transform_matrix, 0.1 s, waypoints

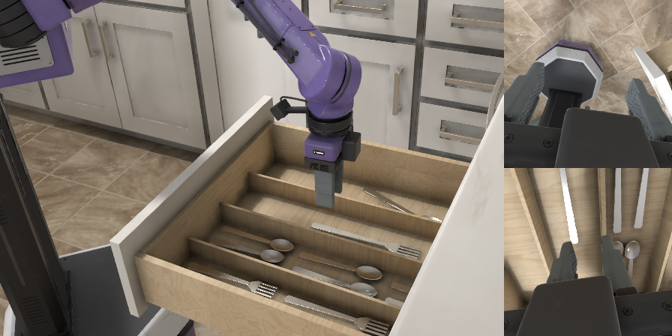R 495 -513 109, -1 0 -100, -64 -77 1, 30. L 510 -61 233, 0 0 -100, 0 -100 0, 94. Camera 211 -1271 728, 17 80 -57, 96 -26 -8
right matrix: 0.768 -0.640 -0.012 0.495 -0.640 -0.768 0.002 -0.513 -0.011 0.006 -1.000 0.109; gripper: 0.030
left matrix: 1.000 0.001 0.001 0.510 0.001 -1.000 -0.001 -0.061 0.001 0.001 -1.000 0.233; gripper: 0.094

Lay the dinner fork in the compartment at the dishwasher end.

right matrix: 0.715 -0.699 0.002 0.549 -0.699 -0.715 0.001 -0.531 0.000 -0.002 -1.000 0.074
left matrix: 1.000 0.001 -0.001 0.510 0.001 -1.000 0.000 -0.061 -0.001 0.000 -1.000 0.233
